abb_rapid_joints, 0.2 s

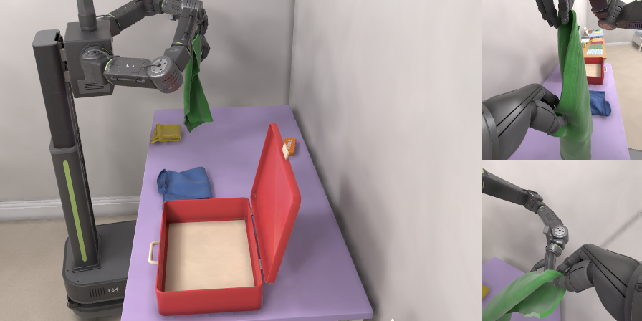R joints 94 49 -60 110 112 -62 -5, 453 -57 542, 8 36 -93, 31 88 36, 0, tips 12 34 105, 19 44 106, 2 41 107, -11 38 102, -23 40 92. L joints 109 41 -103 101 135 -52 -2, 456 31 403, -44 -24 -87, -52 86 3, 0, tips 11 -37 103, 18 -50 106, 3 -45 105, -10 -40 103, -23 -41 92. Torso joints 789. Base. Camera 166 -1968 1097, 21 84 -51, 97 -24 0
T_ROB_R: MoveAbsJ [94.2,48.7,-60.0,109.7,112.1,-61.9,-4.5], vmax, fine, tool0;
T_ROB_R: g_MoveTo 0.0;
T_ROB_R: Set_thumb [11.7,34.4,105.0];
T_ROB_R: Set_index [18.9,44.5,106.0];
T_ROB_R: Set_middle [1.9,41.2,106.6];
T_ROB_R: Set_ring [-10.8,38.5,101.7];
T_ROB_R: Set_little [-23.1,39.5,91.5];
T_ROB_L: MoveAbsJ [108.7,41.3,-103.1,100.9,134.9,-52.3,-2.5], vmax, fine, tool0;
T_ROB_L: g_MoveTo 0.0;
T_ROB_L: Set_thumb [11.2,-37.1,102.6];
T_ROB_L: Set_index [17.9,-49.5,106.5];
T_ROB_L: Set_middle [2.7,-44.6,104.6];
T_ROB_L: Set_ring [-10.3,-40.2,102.5];
T_ROB_L: Set_little [-23.1,-41.3,91.9];
Set_torso [789.5];
Set_base [0.0,0.0,0.0];

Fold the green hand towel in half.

T_ROB_R: MoveAbsJ [96.5,51.3,-61.9,112.9,106.5,-61.7,4.3], vmax, fine, tool0;
T_ROB_R: g_MoveTo 0.3;
T_ROB_R: Set_thumb [17.0,68.4,85.7];
T_ROB_R: Set_index [15.7,25.8,97.0];
T_ROB_R: Set_middle [4.9,29.1,99.7];
T_ROB_R: Set_ring [-10.8,38.4,101.7];
T_ROB_R: Set_little [-22.6,39.7,91.2];
T_ROB_L: MoveAbsJ [114.2,43.1,-105.9,105.0,129.3,-48.7,5.6], vmax, fine, tool0;
T_ROB_L: Set_thumb [16.3,-62.3,88.3];
T_ROB_L: Set_index [16.4,-27.7,96.5];
T_ROB_L: Set_middle [3.7,-37.8,100.8];
T_ROB_L: Set_ring [-10.3,-40.1,102.5];
T_ROB_L: Set_little [-23.1,-41.2,91.8];
